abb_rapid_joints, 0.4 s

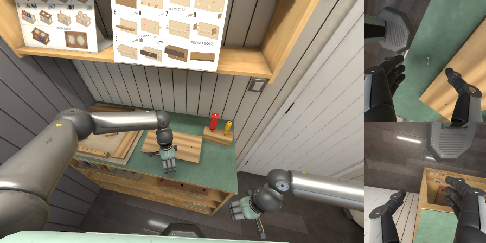R joints 51 66 -99 129 -61 -39 48, 257 -278 902, -1 0 -100, -9 100 1, 83, tips 0 -51 146, 23 50 147, 0 50 147, -23 50 147. L joints 74 23 -101 90 -73 -10 -9, 475 92 935, -7 -2 -100, 96 25 -7, 86, tips 0 53 145, 23 -52 147, 0 -51 147, -23 -52 147. Torso joints 915. Base. Head 2 47. Camera 135 2 1641, 68 3 -73, 4 -100 0
T_ROB_R: MoveAbsJ [51.2,66.4,-99.0,129.2,-61.0,-38.7,48.2], vmax, fine, tool0;
T_ROB_R: g_MoveTo 83.4;
T_ROB_R: Set_thumb [0.0,-50.9,145.6];
T_ROB_R: Set_index [23.0,50.1,146.8];
T_ROB_R: Set_middle [0.0,50.2,147.0];
T_ROB_R: Set_ring [-23.0,49.9,147.0];
T_ROB_L: MoveAbsJ [74.4,23.3,-101.4,89.9,-72.7,-10.2,-9.4], vmax, fine, tool0;
T_ROB_L: g_MoveTo 86.1;
T_ROB_L: Set_thumb [0.0,52.6,145.4];
T_ROB_L: Set_index [23.0,-52.4,147.0];
T_ROB_L: Set_middle [0.0,-51.1,147.2];
T_ROB_L: Set_ring [-23.0,-52.2,146.8];
Set_torso [914.8];
Set_base [0.0,0.0,0.0];
Set_head [2.3,47.0];

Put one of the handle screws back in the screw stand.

T_ROB_R: g_MoveTo 82.9;
T_ROB_R: Set_thumb [0.0,-50.8,145.5];
T_ROB_R: Set_index [23.0,50.4,146.8];
T_ROB_R: Set_middle [0.0,49.8,147.0];
T_ROB_R: Set_ring [-23.0,50.3,147.0];
T_ROB_L: g_MoveTo 126.1;
T_ROB_L: Set_thumb [0.0,75.0,145.2];
T_ROB_L: Set_index [23.0,-101.2,130.8];
T_ROB_L: Set_middle [0.0,-73.9,146.7];
T_ROB_L: Set_ring [-23.0,-101.6,129.8];
Set_head [2.2,47.0];
